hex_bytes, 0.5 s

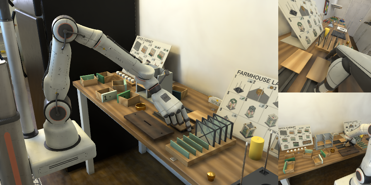R 180 669 1192, 29 94 20, 55 1 -84, 84, tips 21 -5 176, 21 139 178, 9 62 105, -14 57 94, -30 56 85. Base. Camera 694, -1 39 92, 100 2 0

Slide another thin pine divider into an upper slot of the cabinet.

80080080080080080096C80A8F280C80C6FC80C8008017D48018007CE8067FE7D1800800800
